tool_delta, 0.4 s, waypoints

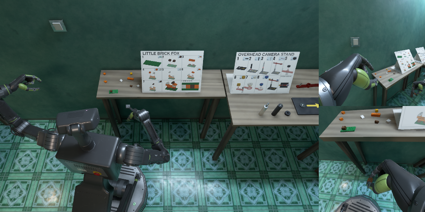R -214 1385 795, -61 78 -13, 19 30 94, 3, tips 16 34 124, 16 60 125, 6 45 63, -10 43 56, -22 42 51. L -683 1008 801, 76 62 19, -17 47 -86, 16, tips 15 -25 125, 15 -69 126, 6 -43 74, -10 -40 66, -21 -39 59. Base. Camera 2108, 0 84 55, 100 0 0

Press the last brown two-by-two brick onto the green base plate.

R638549451488511481497t501512496i502488496m500500500r500500500l500500500 L500500500500500500500t500500500i500499501m500500500r500499500l500500500 B500500500
